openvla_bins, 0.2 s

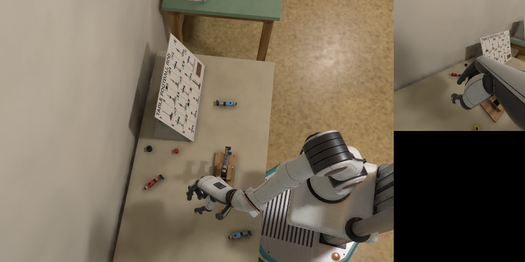R -11 286 1542, -46 56 69, -51 -80 31, 19, tips 22 38 176, 22 95 178, 9 62 105, -14 57 94, -31 55 85. Base. Camera 1759, -4 -36 -93

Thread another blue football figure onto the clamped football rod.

161 155 141 128 134 137 36 128 128 128 128 128 128 128 128 128 128 128 128 128 128 128 128 128 128
